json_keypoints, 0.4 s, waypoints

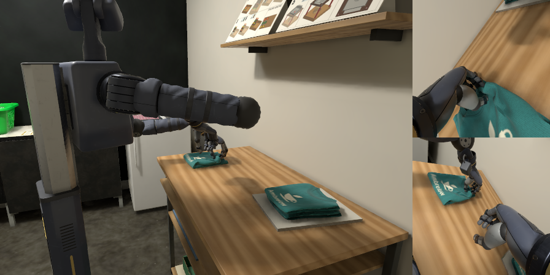R 447 -54 952, 2 0 -100, 96 27 1, 24, tips 15 27 124, 21 67 125, 4 66 125, -13 67 121, -28 69 109. L 635 88 840, 3 -3 -100, -72 70 -4, 24, tips 15 -31 124, 21 -69 126, 4 -72 125, -12 -66 122, -28 -68 109. Base. Camera -188 -952 1300, 57 78 -26, 81 -59 -1
{"right": {"points": [445.1, -53.9, 1072.5, 425.5, -59.8, 952.2, 468.3, -47.7, 952.8], "thumb": [15.3, 27.3, 124.1], "index": [21.0, 66.9, 124.8], "middle": [3.7, 66.5, 125.1], "ring": [-12.9, 66.7, 121.4], "little": [-27.8, 68.9, 109.5]}, "left": {"points": [631.4, 91.6, 960.0, 619.2, 103.5, 839.2, 650.9, 72.6, 841.1], "thumb": [15.2, -31.4, 124.1], "index": [20.9, -69.3, 125.5], "middle": [4.0, -72.1, 125.5], "ring": [-12.4, -65.9, 122.0], "little": [-27.8, -68.0, 109.3]}, "base": [0.0, 0.0, 0.000]}

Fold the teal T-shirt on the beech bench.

{"right": {"points": [445.0, -53.9, 1072.6, 425.5, -59.8, 952.3, 468.1, -47.8, 952.9], "thumb": [15.3, 27.4, 124.1], "middle": [3.7, 66.4, 125.1], "ring": [-12.8, 66.2, 121.5], "little": [-27.7, 69.0, 109.5]}, "left": {"points": [630.2, 102.3, 992.6, 606.6, 126.5, 871.4, 660.0, 73.5, 873.8], "thumb": [15.1, -11.0, 124.6], "index": [20.9, -83.2, 125.5], "middle": [4.0, -82.6, 125.7], "ring": [-12.4, -79.7, 122.0], "little": [-27.9, -84.4, 109.3]}}
